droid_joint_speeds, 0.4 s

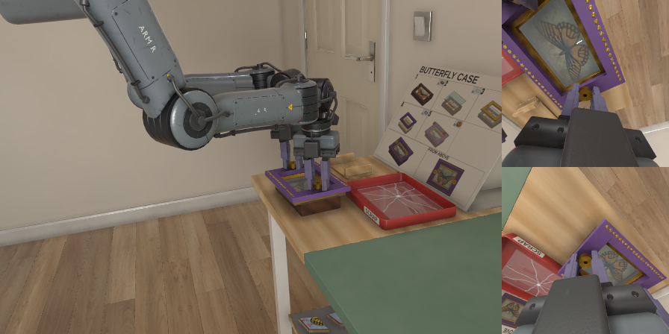R joints 14 -7 -27 74 -18 -89 174, 454 -7 70, 0 0 -100, -78 62 0, 24. L joints 8 -2 -5 83 -46 -92 -78, 450 148 70, 0 0 -100, -78 62 0, 25. Torso joints 650. Base. Camera 90 -893 474, 21 91 -35, 96 -26 -9

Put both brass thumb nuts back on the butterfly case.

[-0.05, -0.04, -0.16, 0.03, 1.08, 0.00, -0.04, 0.61, 0.07, 0.00, 0.05, -0.09, -0.43, 0.01, -0.50, 0.62, 0.000, 0.000, 0.000, 0.000]
